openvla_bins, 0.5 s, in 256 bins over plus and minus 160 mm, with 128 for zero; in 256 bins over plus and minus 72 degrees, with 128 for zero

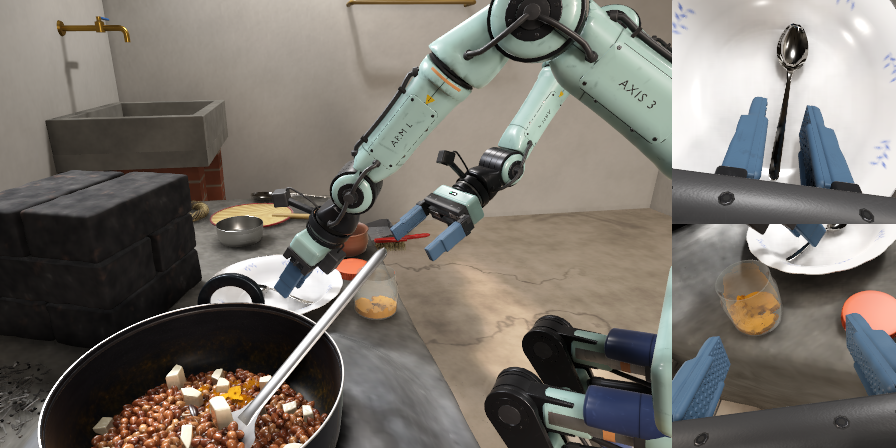R 141 30 803, -76 62 -19, -46 -30 84, 94. L -78 101 766, -48 69 53, 48 -30 82, 28. Camera 395, -1 -94 -34

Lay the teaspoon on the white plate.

128 128 128 128 128 128 255 152 67 92 128 128 128 247
